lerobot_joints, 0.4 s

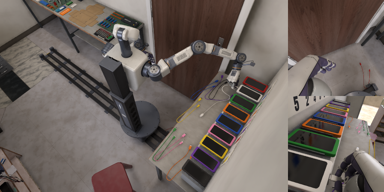R joints 105 24 123 50 8 81 -34, 393 -725 919, -9 -43 -90, -98 17 1, 0, tips 13 39 104, 18 59 108, 6 45 63, -10 43 56, -22 41 51. L joints 14 27 -26 126 51 -96 53, 364 66 784, -50 -44 -74, -86 21 46, 96, tips 15 12 123, 21 -106 124, 4 -106 125, -13 -107 122, -28 -104 102. Torso joints 609. Base. Camera -589 -728 2104, 39 39 -84, 59 -80 -10
{"right_j1.pos": 104.7, "right_j2.pos": 24.4, "right_j3.pos": 123.2, "right_j4.pos": 49.9, "right_j5.pos": 7.6, "right_j6.pos": 80.9, "right_j7.pos": -33.7, "right_grip.pos": 0, "right_thumb_x.pos": 12.8, "right_thumb_y.pos": 39.4, "right_thumb_z.pos": 103.9, "right_index_x.pos": 18.1, "right_index_y.pos": 59.3, "right_index_z.pos": 108.2, "right_middle_x.pos": 6.3, "right_middle_y.pos": 44.6, "right_middle_z.pos": 63.1, "right_ring_x.pos": -10.0, "right_ring_y.pos": 43.0, "right_ring_z.pos": 56.0, "right_little_x.pos": -22.1, "right_little_y.pos": 41.4, "right_little_z.pos": 51.3, "left_j1.pos": 13.8, "left_j2.pos": 26.6, "left_j3.pos": -26.4, "left_j4.pos": 126.2, "left_j5.pos": 51.2, "left_j6.pos": -96.3, "left_j7.pos": 53.3, "left_grip.pos": 100, "left_thumb_x.pos": 15.1, "left_thumb_y.pos": 12.0, "left_thumb_z.pos": 123.1, "left_index_x.pos": 21.1, "left_index_y.pos": -105.7, "left_index_z.pos": 124.2, "left_middle_x.pos": 4.0, "left_middle_y.pos": -106.2, "left_middle_z.pos": 125.3, "left_ring_x.pos": -12.6, "left_ring_y.pos": -106.9, "left_ring_z.pos": 121.5, "left_little_x.pos": -28.2, "left_little_y.pos": -104.4, "left_little_z.pos": 102.2, "t1.pos": 609.3, "forward.pos": 0.0, "left.pos": 0.0, "turn_left.pos": 0.0}

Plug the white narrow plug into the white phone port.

{"right_j1.pos": 105.4, "right_j2.pos": 22.9, "right_j3.pos": 122.8, "right_j4.pos": 52.2, "right_j5.pos": 7.5, "right_j6.pos": 80.0, "right_j7.pos": -33.8, "right_grip.pos": 0, "right_thumb_x.pos": 19.8, "right_thumb_y.pos": 53.5, "right_thumb_z.pos": 95.6, "right_index_x.pos": 22.7, "right_index_y.pos": 37.0, "right_index_z.pos": 95.3, "right_middle_x.pos": 6.3, "right_middle_y.pos": 45.6, "right_middle_z.pos": 62.1, "right_ring_x.pos": -10.0, "right_ring_y.pos": 43.1, "right_ring_z.pos": 55.6, "right_little_x.pos": -22.1, "right_little_y.pos": 42.4, "right_little_z.pos": 50.3, "left_j1.pos": 13.8, "left_j2.pos": 26.6, "left_j3.pos": -26.4, "left_j4.pos": 126.2, "left_j5.pos": 51.2, "left_j6.pos": -96.3, "left_j7.pos": 53.3, "left_grip.pos": 100, "left_thumb_x.pos": 15.0, "left_thumb_y.pos": 12.0, "left_thumb_z.pos": 123.1, "left_index_x.pos": 21.1, "left_index_y.pos": -105.7, "left_index_z.pos": 124.2, "left_middle_x.pos": 4.0, "left_middle_y.pos": -106.2, "left_middle_z.pos": 125.3, "left_ring_x.pos": -12.6, "left_ring_y.pos": -106.9, "left_ring_z.pos": 121.5, "left_little_x.pos": -28.2, "left_little_y.pos": -104.4, "left_little_z.pos": 102.2, "t1.pos": 609.4, "forward.pos": 0.0, "left.pos": -0.2, "turn_left.pos": 0.0}
